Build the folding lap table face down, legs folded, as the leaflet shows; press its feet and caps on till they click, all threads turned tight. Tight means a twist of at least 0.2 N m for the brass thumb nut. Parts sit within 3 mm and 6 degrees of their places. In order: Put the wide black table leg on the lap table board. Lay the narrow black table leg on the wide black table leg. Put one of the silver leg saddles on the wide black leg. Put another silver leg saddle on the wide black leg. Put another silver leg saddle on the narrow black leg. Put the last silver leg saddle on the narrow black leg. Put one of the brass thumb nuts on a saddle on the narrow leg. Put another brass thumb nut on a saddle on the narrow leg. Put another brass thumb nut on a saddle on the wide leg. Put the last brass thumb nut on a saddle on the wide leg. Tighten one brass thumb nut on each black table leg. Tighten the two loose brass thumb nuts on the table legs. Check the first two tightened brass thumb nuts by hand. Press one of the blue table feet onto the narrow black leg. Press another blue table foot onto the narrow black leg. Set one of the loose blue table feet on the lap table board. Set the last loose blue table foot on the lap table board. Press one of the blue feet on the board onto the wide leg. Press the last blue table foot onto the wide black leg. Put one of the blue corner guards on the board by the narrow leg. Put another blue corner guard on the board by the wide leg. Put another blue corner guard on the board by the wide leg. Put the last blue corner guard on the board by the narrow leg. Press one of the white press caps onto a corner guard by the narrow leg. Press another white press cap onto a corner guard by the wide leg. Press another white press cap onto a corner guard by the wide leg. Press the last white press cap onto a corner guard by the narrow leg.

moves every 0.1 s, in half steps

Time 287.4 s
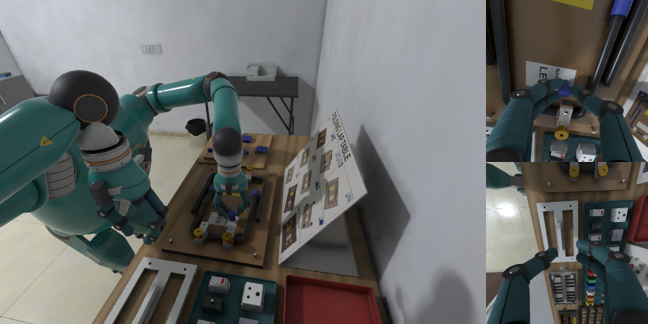C534 R452583321500600500598500480028t500477645i512522647m488522646e394557287 L488630376500600500600500491011t500513645i512486646m488483646e478558449

L502522501
hold
L500502500
Lt500494498i500505498m500505498
Lt500495498m500504498
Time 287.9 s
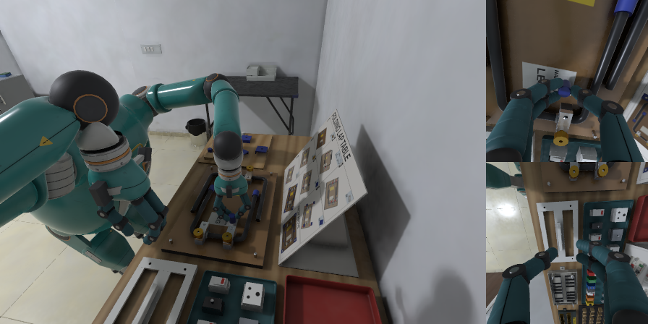C534 R452583321500600500598500480028t500477645i512522647m488522646e394557286 L488632376500600500600500491011t500513645i512486646m488484646e478559449

Lt500496499i500504499m500503499
Lt500498499i500501500m500501500
L498498499t500501500i500499501m500499501
Lt500502500i500497500m500498500
Lt500503500i500496500m500496500
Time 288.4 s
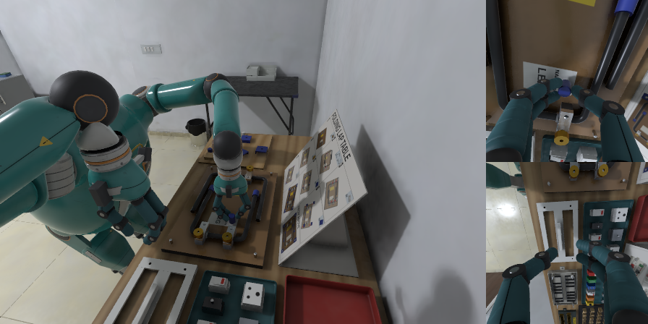C534 R452583321500600500598500480028t500477645i512522647m488522646e394557286 L488631376500600500600500491015t500515646i512485647m488482646e478559449

Lt500504500i500495500m500495500
Lt500507500i500494500m500494500
Lt500506500m500498500
hold
L500492500m500501500
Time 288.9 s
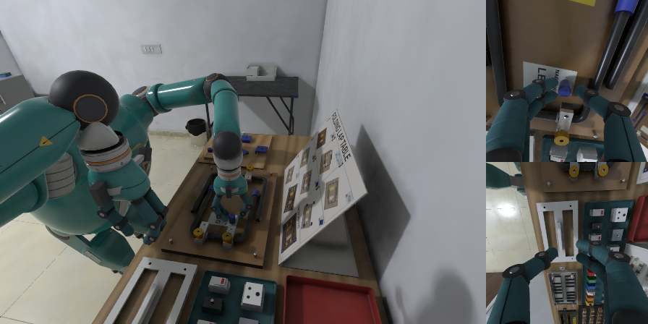C534 R452583321500600500598500480028t500477645i512522647m488522646e394557286 L487631376500600500600500491028t500522646i512478647m488477646e478559449

L500468500t500501500
L500442500
L500422500
L500420500
L499434502
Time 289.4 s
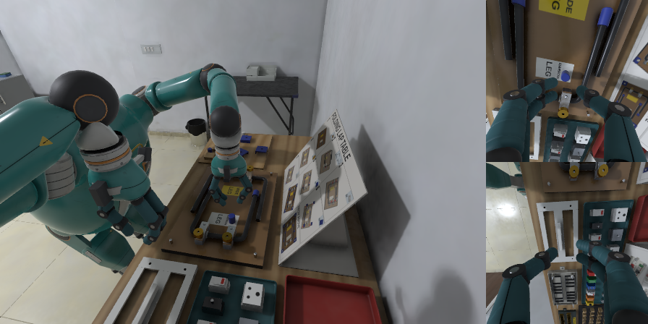C534 R452583321500600500598500480028t500477645i512522647m488522646e394557286 L488614376500600500600500491028t500523646i512478647m488478646e476552449

L499458502
L500480500
hold
hold
hold
B498499500
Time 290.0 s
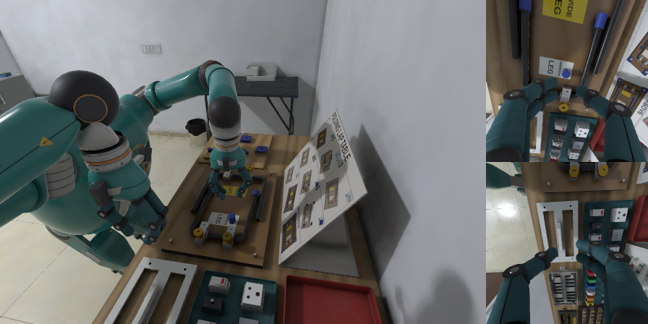C534 R452583321500600500598500480028t500477645i512522647m488522646e394557286 L488610376500600500600500491028t500523646i512478647m488478646e475549449

B488496500
B475491500
B468488499
B474490499
R501500498 B488495500
